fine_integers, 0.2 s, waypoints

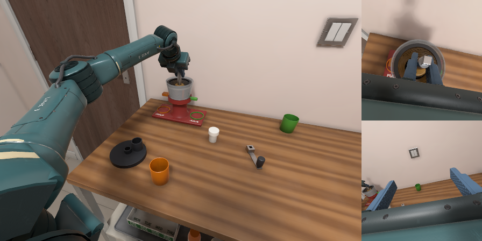R 368 -262 478, 97 24 -7, 24 -97 1, 110. L 693 459 215, 63 16 -76, 26 -97 0, 17. Base. Head 34 34. Camera 102 50 460, 68 47 -56, 57 -82 0
36762,-26194,47830,-21680,-2762,-20236,11000,69290,45926,21455,-28453,-3696,-10452,1746,0,0,0,6008,6003

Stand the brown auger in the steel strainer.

36752,-26199,47834,-21679,-2761,-20236,11000,69291,45926,21355,-28455,-3699,-10451,4046,0,2,2,6010,6002
